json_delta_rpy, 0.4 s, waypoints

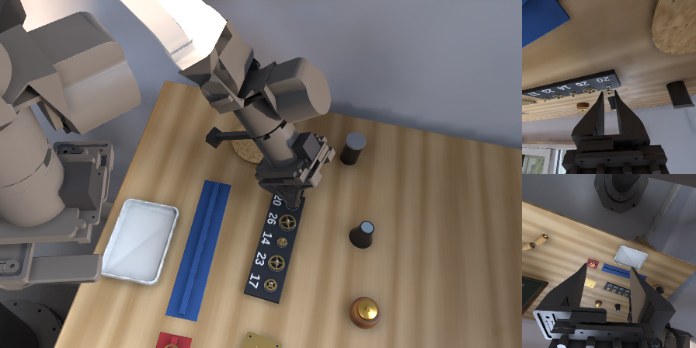R 324 -65 223, 3 1 -100, -6 100 1, 75. L 624 108 30, 57 -32 -76, 50 87 1, 19. Camera 510 -250 633, 9 55 -83, 100 -3 9

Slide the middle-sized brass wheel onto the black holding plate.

{"left": {"position": {"x": -1.4, "y": 0.4, "z": -0.9}, "rotation": {"roll": 0.1, "pitch": 0.3, "yaw": 0.0}, "grip": 0.23}}
